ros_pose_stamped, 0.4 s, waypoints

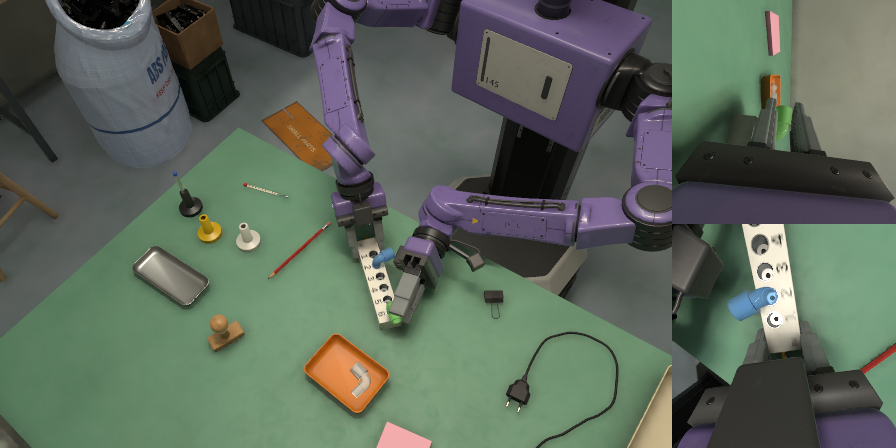R 603 -21 22, 20 33 -92, 82 -58 -3, 40. L 688 129 63, 94 28 -18, 23 -15 96, 21. Camera 1043 396 933, -39 -44 -81, -67 74 -8
right_pose: {position: {x: 0.6031, y: -0.0210, z: 0.0223}, orientation: {x: -0.873, y: -0.447, z: -0.165, w: 0.103}}
right_gripper: {position: 0.0400}
left_pose: {position: {x: 0.6875, y: 0.1288, z: 0.0626}, orientation: {x: 0.523, y: 0.562, z: 0.551, w: 0.328}}
left_gripper: {position: 0.0209}

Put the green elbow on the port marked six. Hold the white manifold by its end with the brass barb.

right_pose: {position: {x: 0.6031, y: -0.0211, z: 0.0220}, orientation: {x: -0.873, y: -0.446, z: -0.164, w: 0.105}}
right_gripper: {position: 0.0302}
left_pose: {position: {x: 0.6866, y: 0.1285, z: 0.0537}, orientation: {x: 0.523, y: 0.559, z: 0.553, w: 0.328}}
left_gripper: {position: 0.0000}
